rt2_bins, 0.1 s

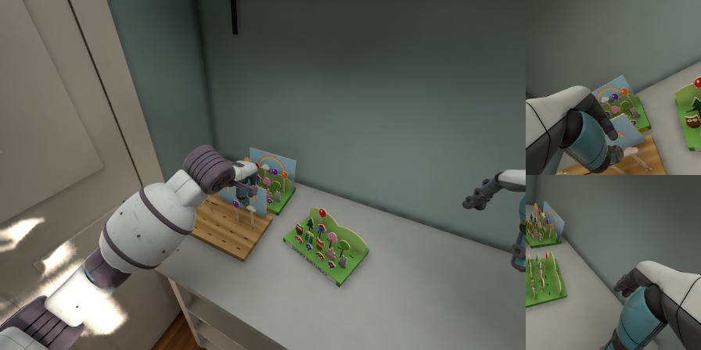R 546 -391 323, 0 0 -100, 100 0 0, 119, tips 21 -14 152, 30 130 154, 6 130 155. L 730 127 179, 16 -3 -99, -97 20 -16, 3, tips 22 -41 153, 24 -75 155, 8 -54 92. Base. Head 7 37. Camera 187 11 684, 79 10 -61, 13 -99 0

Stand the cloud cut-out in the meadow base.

0 128 128 128 128 128 128 0 128 128 128 128 128 128 128 128 128 127 126 123 128 128 128 250 128 128 128 128 128 128 128 128 128 128 128 128 128 128
